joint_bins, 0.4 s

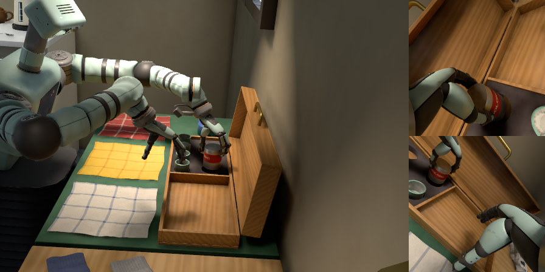R joints 97 85 -62 127 -136 93 -139, 529 -222 934, 0 0 -100, 100 0 0, 81, tips 13 -10 103, 18 89 104, 3 90 105. L joints 103 30 -66 71 87 -77 58, 672 -42 878, 0 0 -100, -88 47 0, 51, tips 13 -8 105, 17 -70 106, 3 -72 105. Torso joints 119. Base. Camera 590 -1326 1483, 4 92 -40, 100 -1 8

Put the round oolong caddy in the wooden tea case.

128 128 128 128 128 128 128 255 128 128 128 128 128 128 128 128 128 126 128 127 131 125 130 130 114 128 128 128 128 128 128 128 128 128 128 128 128 128
